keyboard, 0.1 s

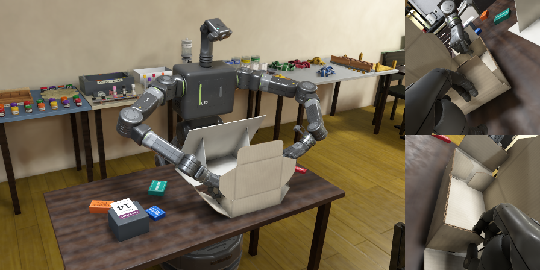R 102 847 1294, 18 98 5, 97 -19 14, 0, tips 17 37 106, 20 52 108, 6 45 63, -11 42 55, -22 42 50. L 385 782 1435, -21 97 -12, 85 24 47, 46, tips 15 -16 124, 24 -77 125, 6 -77 126, -10 -40 66, -21 -39 60. Base. Camera 885, 1 40 92, 100 -3 0

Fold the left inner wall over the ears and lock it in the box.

L> s1
